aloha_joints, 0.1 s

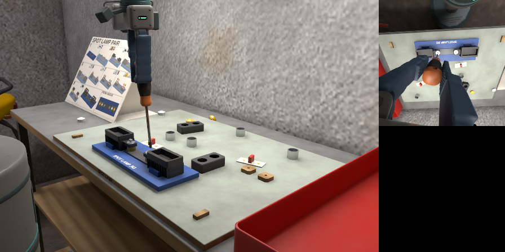R joints 26 3 123 0 54 -3, 382 -169 229, 1 0 -100, 40 92 1, 31. Torso joints 133. Base. Camera -69 -811 362, 65 69 -30, 73 -68 0
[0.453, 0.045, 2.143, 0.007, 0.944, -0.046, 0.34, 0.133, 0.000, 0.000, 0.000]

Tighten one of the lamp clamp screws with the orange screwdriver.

[0.471, 0.040, 2.152, 0.000, 0.947, -0.479, 0.24, 0.133, 0.000, 0.000, 0.000]
